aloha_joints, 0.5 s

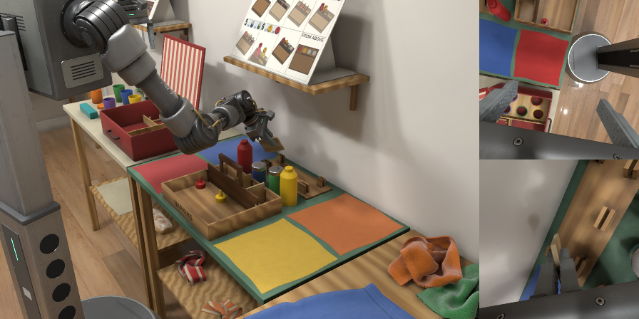R joints 24 20 -27 78 2 -68 95, 650 -342 128, 54 -27 -80, -82 -38 -42, 5. L joints 128 9 -110 124 -46 22 -78, 371 16 475, -5 -17 -98, -95 30 0, 110. Torso joints 921. Base. Camera -640 -1296 842, 68 59 -44, 64 -77 -3
[2.242, 0.148, -1.928, 2.166, -0.804, 0.386, -1.354, 1.00, 0.415, 0.350, -0.463, 1.369, 0.029, -1.185, 1.651, 0.05, 0.921, 0.000, 0.000, 0.000]

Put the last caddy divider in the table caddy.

[2.242, 0.148, -1.928, 2.164, -0.804, 0.387, -1.355, 1.00, 0.409, 0.477, -0.598, 1.486, -0.019, -1.171, 1.502, 0.00, 0.921, 0.000, 0.000, 0.000]
